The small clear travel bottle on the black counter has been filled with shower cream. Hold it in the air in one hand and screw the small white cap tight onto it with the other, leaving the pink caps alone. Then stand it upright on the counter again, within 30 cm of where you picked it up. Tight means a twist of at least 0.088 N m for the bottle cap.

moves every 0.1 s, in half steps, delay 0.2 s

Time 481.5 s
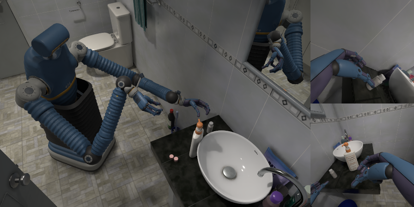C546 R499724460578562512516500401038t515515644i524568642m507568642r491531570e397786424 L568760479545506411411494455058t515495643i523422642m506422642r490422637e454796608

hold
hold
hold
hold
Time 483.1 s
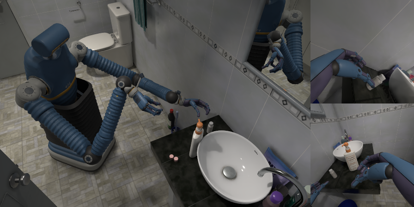C546 R499724460578562512516500401038t515515644i524568642m507568642r491531570e397786424 L568760479545506411411494455058t515495643i523422642m506422642r490422637e454796608

hold
hold
hold
hold
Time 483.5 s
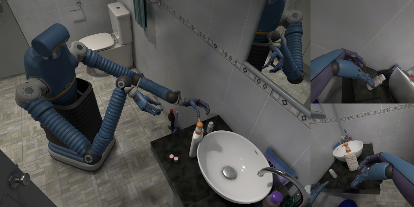C546 R499724460578562512516500401038t515515644i524568642m507568642r491531570e397786424 L568760479545506411411494455058t515495643i523422642m506422642r490422637e454796608

hold
hold
hold
hold
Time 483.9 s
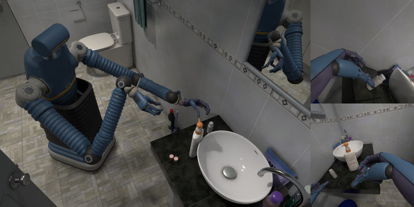C546 R499724460578562512516500401038t515515644i524568642m507568642r491531570e397786424 L568760479545506411411494455058t515495643i523422642m506422642r490422637e454796608

hold
hold
hold
hold
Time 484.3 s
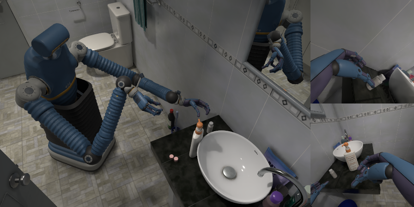C546 R499724460578562512516500401038t515515644i524568642m507568642r491531570e397786424 L568760479545506411411494455058t515495643i523422642m506422642r490422637e454796608

done
